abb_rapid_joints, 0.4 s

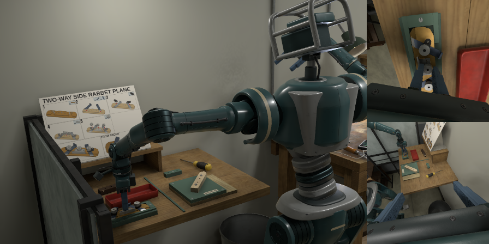R joints 87 60 -48 86 -52 91 -50, 466 -248 456, 14 80 -58, 99 -7 14, 110. L joints 36 98 -66 90 -83 61 67, 299 593 49, -1 0 -100, 97 -26 0, 19. Torso joints 484. Base. Camera -957 913 714, 88 -40 -27, -42 -90 -5
T_ROB_R: MoveAbsJ [87.4,60.2,-47.7,86.2,-51.9,91.4,-50.0], vmax, fine, tool0;
T_ROB_R: g_MoveTo 110.0;
T_ROB_L: MoveAbsJ [35.8,97.8,-65.7,90.4,-82.7,60.9,67.2], vmax, fine, tool0;
T_ROB_L: g_MoveTo 19.4;
Set_torso [483.5];
Set_base [0.0,0.0,0.0];

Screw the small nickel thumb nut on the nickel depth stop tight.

T_ROB_R: MoveAbsJ [87.4,60.2,-47.7,86.1,-51.9,91.5,-50.1], vmax, fine, tool0;
T_ROB_L: MoveAbsJ [40.0,97.6,-69.2,90.6,-83.4,61.3,16.0], vmax, fine, tool0;
T_ROB_L: g_MoveTo 0.0;
Set_base [-0.2,0.0,0.0];
